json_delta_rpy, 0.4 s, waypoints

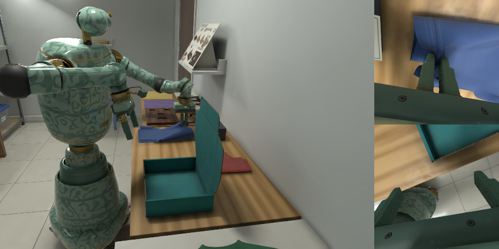R 426 -282 201, 25 5 -97, 21 -98 0, 110. L 542 136 78, 0 1 -100, -93 -38 -1, 9. Base. Camera 780 -1086 572, -16 91 -37, 98 19 4

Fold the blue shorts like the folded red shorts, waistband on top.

{"right": {"position": {"x": 0.2, "y": 0.2, "z": -0.4}}, "left": {"position": {"x": -0.5, "y": 0.0, "z": -6.5}, "grip": 0.05}}
